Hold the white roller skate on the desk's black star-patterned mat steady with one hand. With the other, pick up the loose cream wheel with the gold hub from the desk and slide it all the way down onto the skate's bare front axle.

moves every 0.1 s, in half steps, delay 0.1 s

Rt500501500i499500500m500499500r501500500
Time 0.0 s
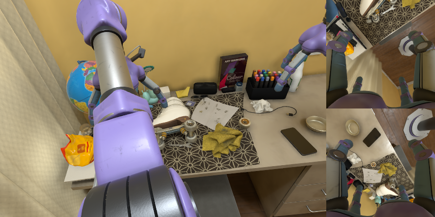C541 R612601388500600500403500475195t500390679i609500679m500609679r391500679 L465598361500600500597500524195t500610679i610500679m500390679r390500679

R496504506499502503500t500512500i488500500m500488500r512500500 L492500501502500499500
R489512517499504509500 L482502503504500500500
R482522531501506514500t500510500i489500500m500489500r511500500 L464504507508500499500
R475532542502510521500t500506499i490500499m500490499r510500499 L450504511510500498500
R469540548503510529500t500505500i489500500m500489500r511500500 L434506513515498501500
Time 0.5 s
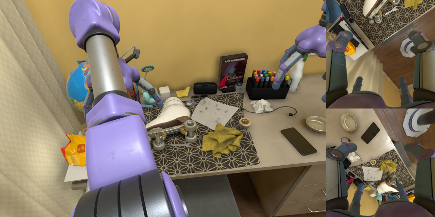C541 R609604392492600500403493479174t500403679i596500679m500596679r404500679 L460599363500600504597499524195t500610679i610500679m500390679r390500679

R466548552505510535500t500505500i489500500m500489500r511500500 L427512517520498501500
R470552550506512536500t500507500i488500500m500488500r512500500 L426520524521498505500
R473550547507512536500t500508500i489500500m500489500r511500500 L428524530523498508500
R478548543510510537500t500509500i489500500m500489500r511500500 L434532534524498512500
R480548538511512539500t500509500i488500500m500488500r512500500 L439540536523498515500
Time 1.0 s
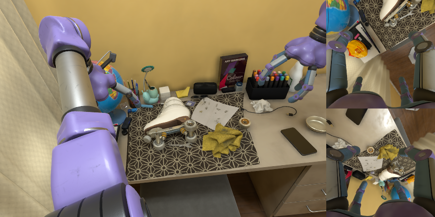C541 R600616405463593506408464487146t500414679i579500679m500579679r421500679 L441603369496598521597498526195t500610679i610500679m500390679r390500679

R483548532512514536500t500509500i488500500m500488500r512500500 L445546541524498517500
R485546527514514535500t500509500i488500500m500488500r512500500 L450548543522496519500
R488544524514514535500t500509500i488500500m500488500r512500500 L456548543521496522500
R489542521513516534500t500509500i488500500m500488500r512500500 L463546542522496524500
R489540517513520534500t500511500i488500500m500488500r512500500 L467544541522496524500
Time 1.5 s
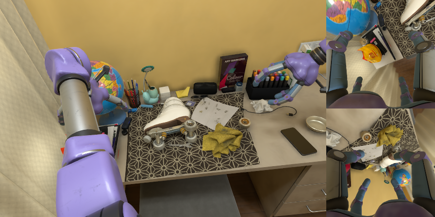C541 R595628413437575520422437493114t500428679i562500679m500562679r438500679 L427615380480590539595508529195t500610679i610500679m500390679r390500679

R490538513512522532500t500512500i489500500m500489500r511500500 L468540538522496524500
R492536512514522531500t500512500i494500500m500494500r506500500 L473534536520496524500
R492532512513524529500t500512500i496500500m500496500r504500500 L476530533520496524500
R492530507510526526500t500504500 L477524530521498522500
R493526505509528522500t500506498i489500497m500489497r511500497 L480520527521500522500
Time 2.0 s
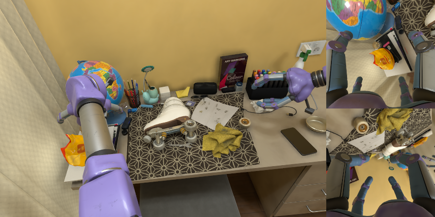C541 R593636417426553541441419499085t500445679i550500679m500550679r450500679 L419624389462576553591522535195t500610679i610500679m500390679r390500679

R494526502508530521500t500502500i498500500m500498500r502500500 L482518524521500522500
R496526501505532519500t500509498i489500497m500489497r511500497 L485516523521500520500
R497526499502534516500t500500501i505500501m500505501r495500501 L485510523521500522500
R495526498499536513500t500502501 L485508521523502521500
R495528498493536509500 L488508520523504521500
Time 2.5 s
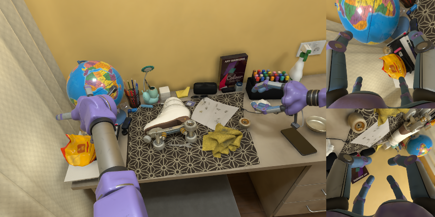C541 R592642419434539564457410510073t500451678i544500678m500544678r456500678 L413627396449557565586531540195t500610679i610500679m500390679r390500679

R494532496487534505500 L491506516522506519500
R491538493479532502500 L497502514520508518500
R487540488473528497500 L500504511520510518500
R488536492470522494500 L502504510522512517500
R489534498467516493500 L509510507521514515500
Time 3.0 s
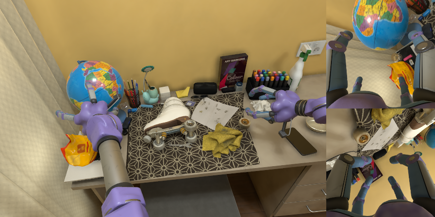C541 R591652417452549573464413535078t500451679i549500679m500549679r451500679 L412627400447534577583537541195t500610679i610500679m500390679r390500679

R489532500465512492500 L516510507518518514500
R491528505462508491500 L525520503516522513500
R494522511464506490500 L527524498513522512500
R497516510474502493500 L524522495507516508500
R500510506483500496500 L518518497504512505500
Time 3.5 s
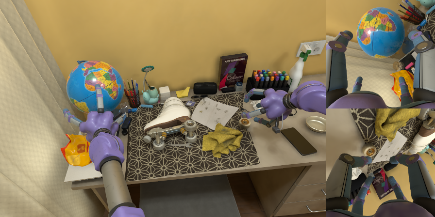C541 R588660418462573557463431562078t500451679i549500679m500549679r451500679 L417631401458517589585542532195t500610679i610500679m500390679r390500679

R503508507489502498500 L516514498501510502500
R501506508490502497500 L516518496498508501500
R501506508490500497500 L516516496499508503500
R501506508489500498500 L518514495499508503500
R502508510487500499500 L519518493498508501500
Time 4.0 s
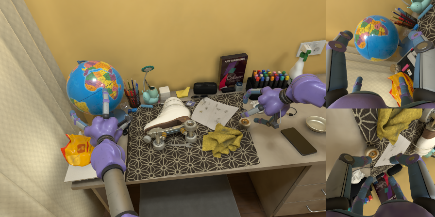C541 R589662420464579549461439569078t500451679i549500679m500549679r451500679 L422635401464515592586544526195t500610679i610500679m500390679r390500679

R502512516478500498500 L532536490496512501500
R499518520468500495500 L546548486495516504500
R495518519464500497500 L552554484493514503500
R492518514467498498500 L547546484493508503500
R494516507475498497500 L540536487493504505500
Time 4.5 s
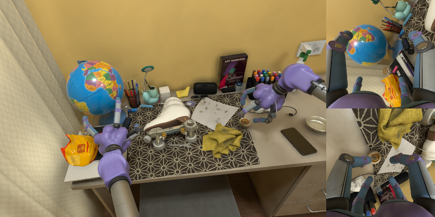C541 R589666423465590528460459582078t500451679i549500679m500549679r451500679 L433646398474518595587547515195t500610679i610500679m500390679r390500679

R490512502481498496500 L531526490495502504500
R491506499489500498500 L521514492
R496502500493500498500 L511508496
L504502499
hold
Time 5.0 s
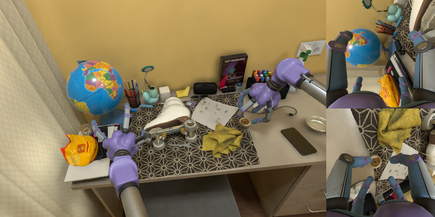C541 R587669423466593515458471586078t500451679i549500679m500549679r451500679 L439651396474520595586549513195t500610679i610500679m500390679r390500679

hold
hold
R500510500502494499500 L500508500
R500522500504486499500 L501514502
R499530503506478498500 L501516502
R499532503507474497500 L501516502
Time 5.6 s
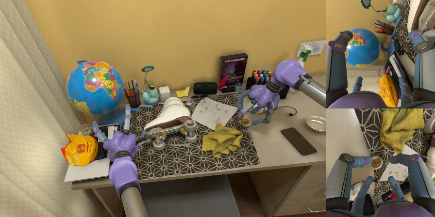C541 R587672423466593514452470582078t500451679i549500679m500549679r451500679 L439653396475520595586549513195t500610679i610500679m500390679r390500679

R500540500507474497500 L500518500
R500544500506480498500 L500520500
R500538500504490499500 L500518500
R500530500t500504499i496500500m500496500r504500500 L500514500
R500522500t500506498i493500498m500493498r507500498 L500510500
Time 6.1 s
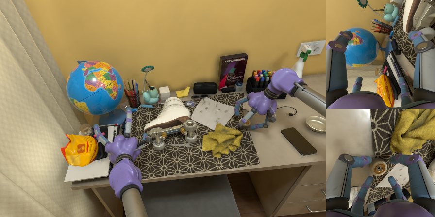C541 R587682423465593513438467571078t500452679i549500679m500549679r451500679 L439657396475520595586549513195t500610679i610500679m500390679r390500679

R500514500500500500500t500503500i496500500m500496500r504500500 L500510500498500501500
R500508500t500506499i492500498m500492498r508500498 L499510498
Rt500498501i502500501m500502501r498500501 Lt500502499
Rt500498501i502500501m500502501r498500501
Rt500503501i497500501m500497501r503500501 Lt500503499
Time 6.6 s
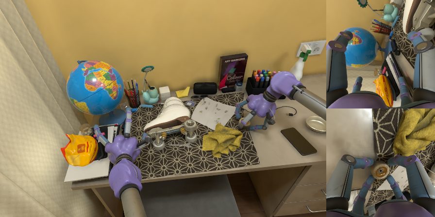C541 R587684423466593513438467571065t500458678i542500678m500542678r458500678 L439658396475521595587547512195t500608679i610500679m500390679r390500679

Rt500510501i490500501m500490501r510500501
Rt500511500i489500500m500489500r511500500 Lt500504499
Rt500512500i488500500m500488500r512500500
Rt500502499i498500499m500497499r506500500 Lt500504499
Rt500508496i488500495m500486494r511500495
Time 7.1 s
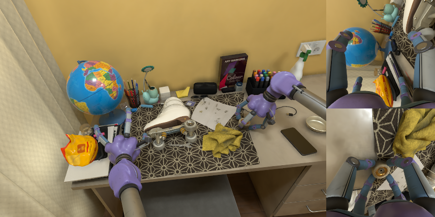C541 R587684423466593513438467571053t500465680i536500680m500538681r464500680 L439658396475521595587547512195t500608679i610500679m500390679r390500679

Rt500516491i477500488m500475487r522500488 Lt500504498
Rt500522489i470500484m500468483r529500483 Lt500505498
Rm501470485
Rr528500485
Ri472500486
hold
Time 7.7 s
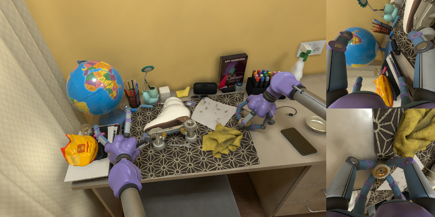C541 R587684423466593513438467571050t500466679i535500678m500536679r466500679 L439658396475521595587547513195t500609679i610500679m500390679r390500679

R501498502
R501490502 Lt500505498
R500482500
R500472500
R498468501
R498472501
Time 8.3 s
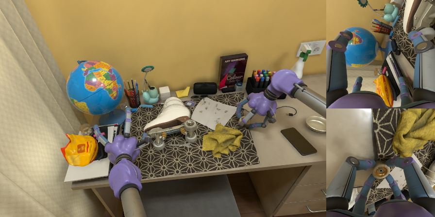C541 R587681423466593513438467571050t500466679i535500678m500535679r466500679 L439658396475520595587548513195t500609679i610500679m500390679r390500679

R500484500
hold
R501498502
hold
hold
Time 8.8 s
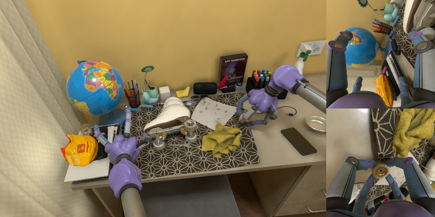C541 R587677423466593513438467571050t500466679i535500678m500535679r466500679 L439658396475520595587548513195t500609679i610500679m500390679r390500679

hold
R500500500
Lt500506497
hold
R504500500
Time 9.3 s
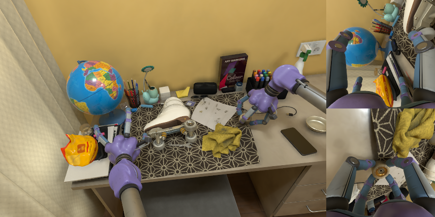C541 R587677423466593513438467571050t500466679i535500678m500535679r466500679 L439658396475520595587548513195t500609679i610500679m500390679r390500679

R509500501
R517500500
R523500500 Lt500506498
R532500498
R536500499
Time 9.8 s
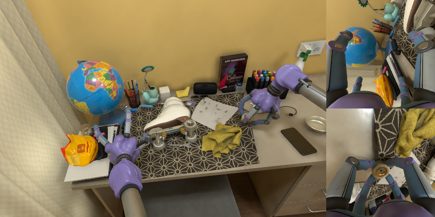C541 R590677423466593513438467571050t500466679i535500678m500535679r466500679 L439658396474520595587548513195t500610678i610500679m500390679r390500679

R539500500
R541500501
R540500499 Lt500505499
R532498498
R522498500
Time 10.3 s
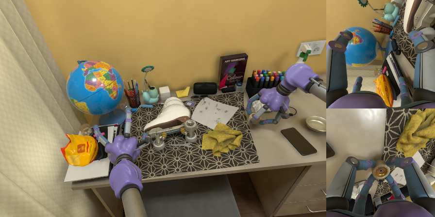C541 R600677423465593513438467572050t500466679i535500678m500536679r466500679 L439658396474520595587548513195t500609679i610500679m500390679r390500679

R515500501i472499486m502472486
R508502499
Lt500505497
hold
hold
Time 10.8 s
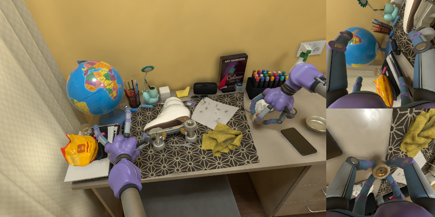C541 R603677423465593513438467571050t500466679i535500678m500536679r466500679 L439658396475520595587548513195t500610679i610500679m500390679r390500679

hold
Lt500506498
hold
R500502500
R500504500497504499500
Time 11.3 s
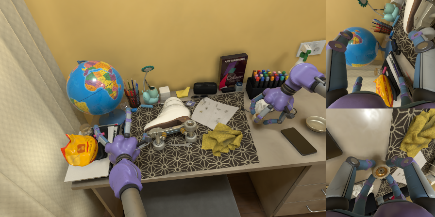C541 R603677423466593513438467571050t500466679i535500678m500536679r466500679 L439658396475520595587548513195t500610679i610500679m500390679r390500679

R500508500497510497500
R500510500496514495500
R502512499493518494500
R500514500491524493500
R500514500492526490500
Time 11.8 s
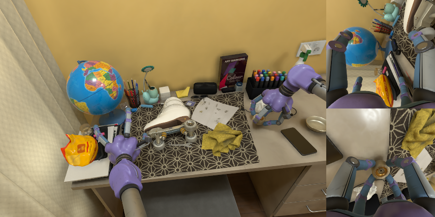C541 R603679423470594513445472578050t500466679i535500678m500536679r466500679 L439658396474520595587548513195t500610679i610500679m500390679r390500679

R500514500493524492500
R498516501495520493500
R500520500496512495500
R499520498499506496500
R500514500
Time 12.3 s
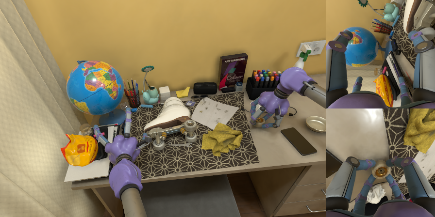C541 R604683423478597512459480589050t500466679i535500678m500536679r466500679 L439658396475520595587548513195t500610679i610500679m500390679r390500679

R498506501t500514493i481500492m501481492r519499491
Rt500503499i495500499m500495499r505500499
Rt500498500i501500500m500501500r499500500
Rt500497500i503500500m500503500r497500500
Rt500494499i506500499m500506499r493500499
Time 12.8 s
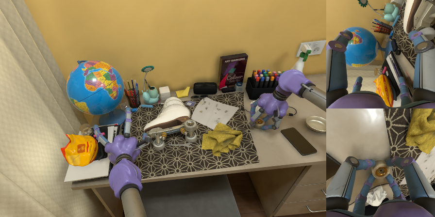C541 R604685423479597512460480589053t500464679i536499679m500537679r465500679 L439658396475520595587548513195t500610679i610500679m500390679r390500679

Rt500486499i514500499m500514499r485500499
Rt500489500i512500500m500511500r487500500
Ri507500500m500507500r492500500
R500502500
hold
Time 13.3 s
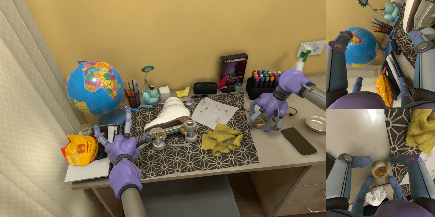C541 R604685423479597512460480589077t500452679i549499679m500549679r451500679 L439658396475520595587548513195t500610679i610500679m500390679r390500679

hold
R497502499504500494500
R497502499510500487500
R495502498514500482500t500498500
R495502498515500479500
R495502498517500476500t500498501
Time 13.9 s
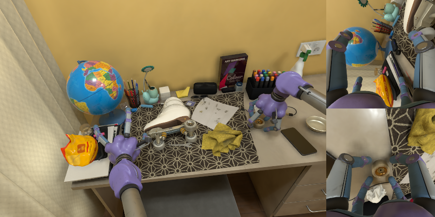C541 R604685423487598518458478588078t500452678i549499678m500549678r451500679 L439658396474520595587548513195t500610679i610500679m500390679r390500679

R495502498517500476500
R495504498515500477500
R496504500512500480500
R497504499509500486500 Lt500505498
R500504500507500491500t500498501
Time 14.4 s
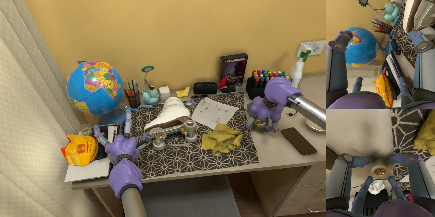C541 R603685422506595530453476585078t500451679i549499678m500549678r451500679 L439658396474520595587548513195t500610679i610500679m500390679r390500679

R499506498505500496500
hold
hold
Rt500508500i493501500m500493500r508500500
Rt500512500i489501500m500489500r511500500
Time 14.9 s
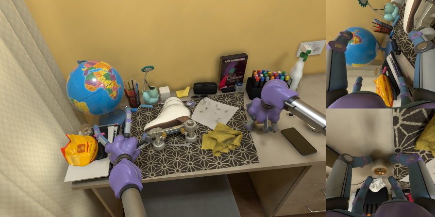C541 R603684422511594533452476585078t500452679i549499678m500549678r451500679 L439658396474520595587548513195t500610679i610500679m500390679r390500679

Rt500512500i489500500m500489500r511500500
Rt500512500i489500500m500489500r512500500
R499500503t500503500i489500500m500489500r512500500
Rt500498500i488500500m500501500r508500500
Rt500507497i493500497m500491496r508500496
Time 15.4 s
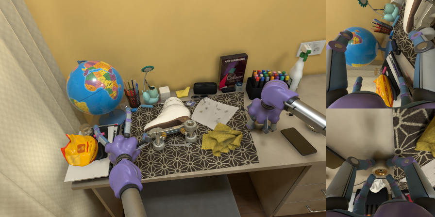C541 R603685422510594533453475584053t500465680i537500679m500538680r463500680 L439658396475520595587548513195t500610679i610500679m500390679r390500679

Rt500516493i483500491m500481491r518501490
Rt500522490i473500484m500470485r529500484
Ri472500484m500470485r529500484
Rr528499485
Ri473500486r528500486
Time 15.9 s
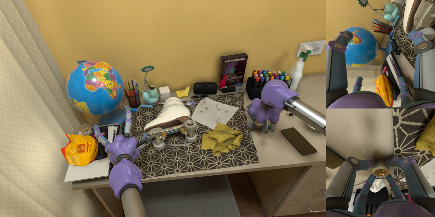C541 R603685423510594533453475584050t500467678i534500678m500537678r465500678 L439658396475520595587548513195t500610679i610500679m500390679r390500679

hold
hold
R500498500
R500490500 Lt500506498
R500482500
R500472500
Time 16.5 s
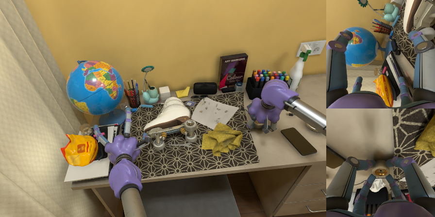C541 R603684422510594533453475584050t500467678i535500678m500536678r465500678 L439658396475520595587548513195t500610679i610500679m500390679r390500679

R500468500
R501474502 Lt500506497
R501486502
hold
R500498500
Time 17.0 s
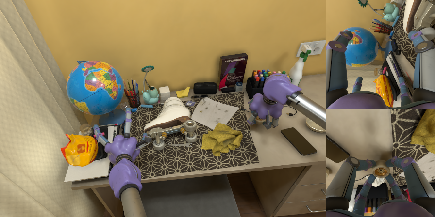C541 R603678422510594533453475584049t500467678i534500678m500536678r465500678 L439658396475520595587548513195t500610679i610500679m500390679r390500679

hold
Rt500520490i474500487m499472486r526500487
L504504499498502507500
L506492500497502514500
L509480501495504521500t500505498
L505478502494504528500
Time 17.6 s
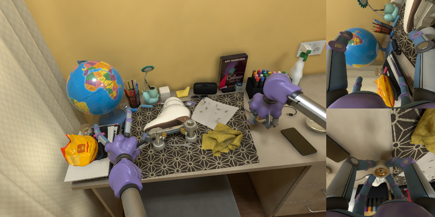C541 R603678422510594533453475584049t500467678i534500678m500536678r465500678 L439657396475520595585551512195t500611678i610500679m500390679r390500679

L502482506494504530500t500502500
L499490509496504527500t500500501
L499498509497504525500t500499501
L500502506497504525500t500499500
L505502507497504520500t500498500
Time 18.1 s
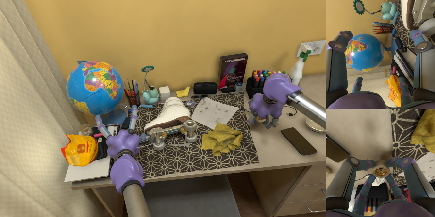C541 R603678423510594533453475584049t500467678i534500678m500536678r465500678 L440653398474518595572569507195t500613678i610500679m500390679r390500679

L505502502499502513500
L506502498503502507500t500499500
L511504489505504502500
L516504485506506500500
Rt500521489i475500487r526501488 L522504481510510498500
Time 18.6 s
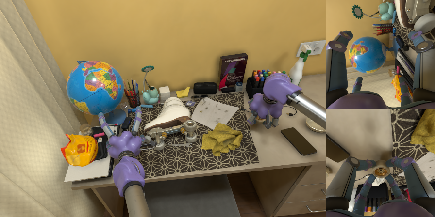C541 R603678423510594533453475584049t500467678i534500678m500536678r465500678 L441653398474514596564576506195t500608679i610500679m500390679r390500679

L525506477512512498500t500504499
L525508477512510498500t500506498
L527508481510510498500t500509498
R498500501 L524508484510510498500t500511497
L520508486508508499500t500513496
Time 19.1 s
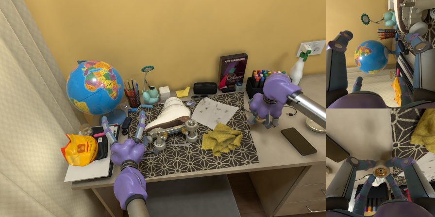C541 R603678422510594533453475584049t500467678i534500678m500536678r465500678 L447653393482505598565575509192t500602681i610500679m500390679r390500679

L516508492504506499500t500515494
Lt500516494
R500500500 Lt500516494
Lt500516494
Lt500517493
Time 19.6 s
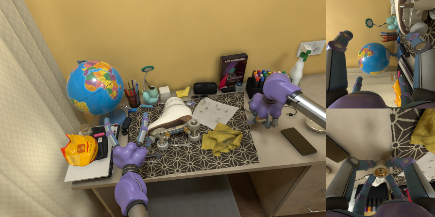C541 R603678423510594533453475584049t500467678i534500678m500536678r465500678 L449653391485500599566575510195t500605681i610500679m500390679r390500679

hold
Lt500517493
L502504499494502502500t500517492
L496492501491500504500t500518492
L488490509486498508500
Ri476500488r525501488 L480494521485496510500t500505498
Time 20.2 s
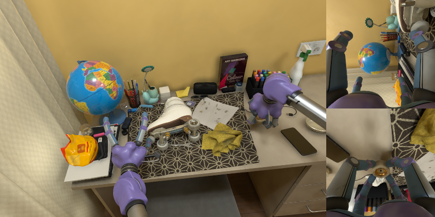C541 R603678422510594533453475584049t500467678i534500678m500536678r465500678 L449652391485502599565576508195t500617676i610500679m500390679r390500679

L480498531485496512500t500490505
R500500500 L489508539484496513500t500487506
L500508539485496512500t500487505
L509504533490496508500t500489504
R500500500 L514502518496498506500t500492503
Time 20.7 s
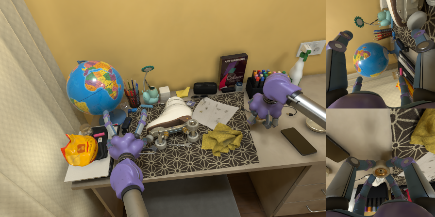C541 R603678422510594533452475584049t500467678i534500678m500536678r465500678 L445653398482515597556583498195t500614677i610500679m500390679r390500679

L513498506501500504500t500494502
L514494499506506500500
L519496495508512499500
Rt500522488m500471485 L522494496508516499500t500500501
L526496494506516498500t500501500
